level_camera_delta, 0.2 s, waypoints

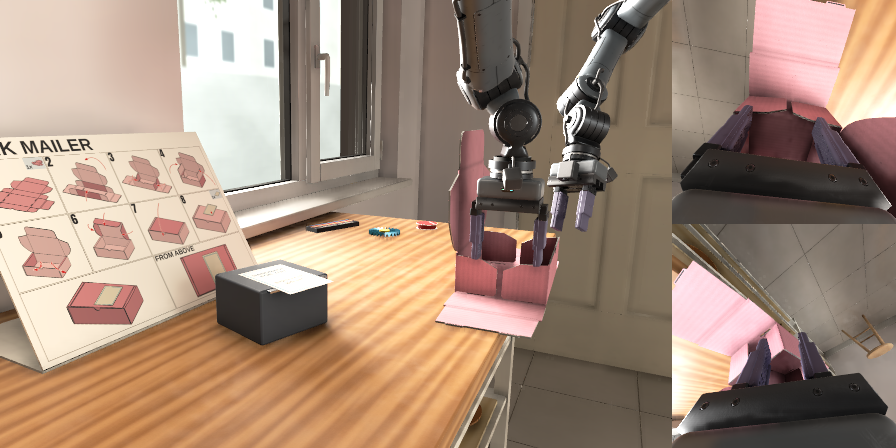R 456 203 1012, -24 90 -36, 60 -16 -79, 40. L 276 216 826, 1 100 0, -89 1 46, 84. Base. Camera 1034, 0 20 98, 100 0 0

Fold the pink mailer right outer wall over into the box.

R516503529481529503500 L497509499499500499501 B500500501
